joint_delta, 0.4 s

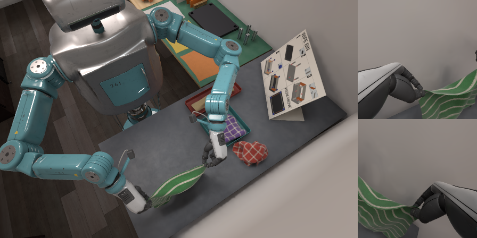R joints 86 39 -76 96 53 -65 63, 610 -141 1063, 11 21 -97, 99 1 11, 0, tips 15 40 123, 17 54 124, 7 45 63. L joints 77 40 -68 96 56 -52 67, 609 102 1063, 9 -53 -84, -99 -1 -10, 0, tips 16 -39 124, 17 -53 125, 6 -45 63. Torso joints 335. Base. Camera 719 -42 1781, -40 19 -90, 52 86 -5

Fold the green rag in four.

R502498501493504501494500t503522490i504479490m500500500 L503498501493506500493500t502475489i503521489m500500500 B500500500
